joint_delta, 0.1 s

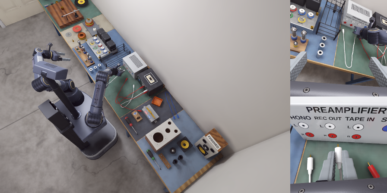R joints -41 66 -10 85 86 -31 116, 604 96 71, 73 2 -68, 2 -100 -1, 11. L joints 49 -42 -18 117 32 81 113, 209 359 388, 76 -24 -61, -5 -95 31, 110. Torso joints 530. Base. Camera -70 -846 1779, 34 30 -89, 72 -69 4

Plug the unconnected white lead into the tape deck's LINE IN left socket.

R509448479571455503551489 B500500500
